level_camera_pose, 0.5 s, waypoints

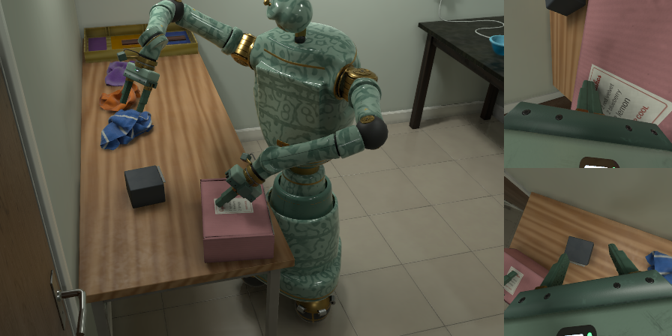R -372 775 1512, -34 86 -38, -75 -1 67, 74. L -85 978 1271, -74 67 -9, 67 74 6, 0. Base. Camera 1083, 1 56 83, 100 -1 0
R407694628466586462425499567074 L479745568426567491567574506000 B500500500

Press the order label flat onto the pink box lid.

L479745568427567491567574506000
